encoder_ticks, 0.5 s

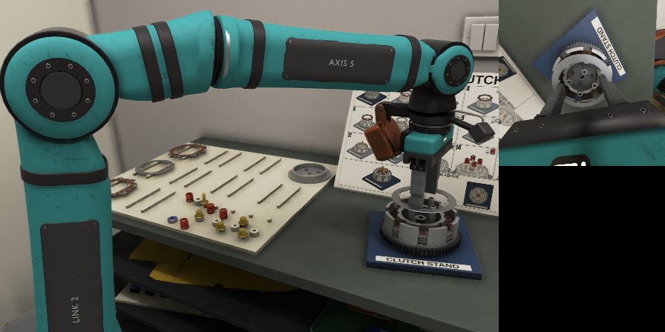R joints 50 2 97 0 81 -121, 459 -474 964, 0 0 -100, -95 32 0, 63. Camera -291 -443 1312, 86 35 -37, 35 -94 -6
2616,2073,3152,2047,2967,668,63

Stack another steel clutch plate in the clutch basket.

2615,2071,3157,2047,2963,669,67
